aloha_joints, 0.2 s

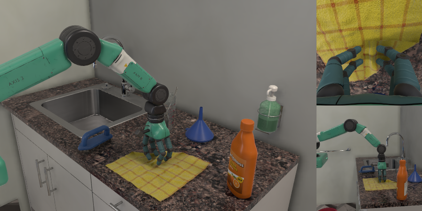R joints 14 62 73 -5 45 -100, 644 -156 26, 0 -6 -100, 0 100 -6, 34, tips 18 -26 146, 18 24 146, -18 25 146, -18 -24 146. Torso joints 932. Camera 8 -855 636, 62 68 -39, 74 -67 1
[0.237, 1.080, 1.269, -0.081, 0.781, -1.752, 0.27, 0.018, -0.026, 0.146, 0.018, 0.024, 0.146, -0.018, 0.025, 0.146, -0.018, -0.024, 0.146, 0.932]

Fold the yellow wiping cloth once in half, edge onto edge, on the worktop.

[0.238, 1.096, 1.265, -0.084, 0.768, -1.752, 0.30, 0.018, -0.027, 0.146, 0.018, 0.027, 0.146, -0.018, 0.028, 0.146, -0.018, -0.027, 0.147, 0.932]
